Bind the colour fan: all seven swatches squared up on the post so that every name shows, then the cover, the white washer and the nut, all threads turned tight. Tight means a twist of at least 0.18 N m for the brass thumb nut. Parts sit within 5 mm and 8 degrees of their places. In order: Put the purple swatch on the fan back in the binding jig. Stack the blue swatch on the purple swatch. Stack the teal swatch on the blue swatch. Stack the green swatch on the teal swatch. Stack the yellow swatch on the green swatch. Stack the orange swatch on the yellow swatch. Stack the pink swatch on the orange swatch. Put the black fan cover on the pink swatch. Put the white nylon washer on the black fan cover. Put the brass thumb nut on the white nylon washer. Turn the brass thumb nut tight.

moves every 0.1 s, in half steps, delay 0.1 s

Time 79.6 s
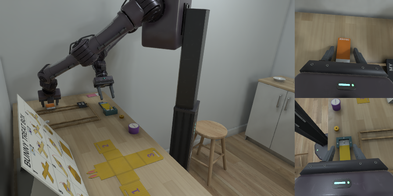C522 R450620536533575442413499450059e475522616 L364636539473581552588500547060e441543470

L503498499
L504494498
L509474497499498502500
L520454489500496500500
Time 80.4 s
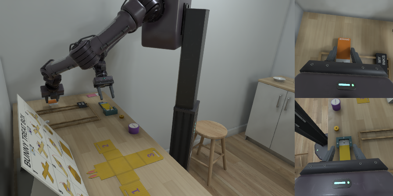C522 R450621536533575442413499450059e475522616 L372627533468580550585500553044e447541451

L582494440503486502500
L577498444503486502500
L562498455503488502500
L544498467503492502500
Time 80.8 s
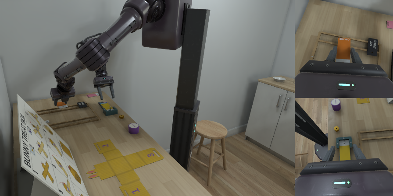C522 R450620536533575442413499450059e475522616 L389624519462579548579500562044e458536431

L524498483502496501500
hold
hold
hold
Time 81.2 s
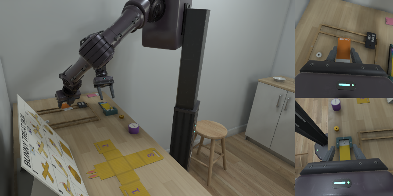C522 R450620536533575442413499450059e475522615 L395624514459578548576500565044e462533426

hold
hold
B498498496
B492492484
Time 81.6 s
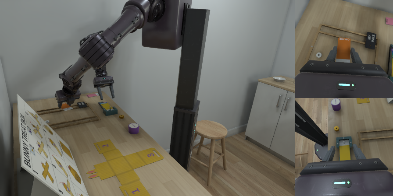C522 R450620536533575442413499450059e475522616 L395624514459578548576500565044e462533426

B483483468
B475475454
B469469443
B465466436
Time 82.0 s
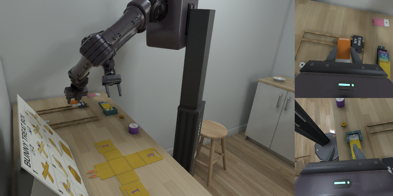C522 R462621550526575439408500460059e492522625 L405625534465578552583500556044e462533437

B463465433
B465466435
B469470442
B475476453
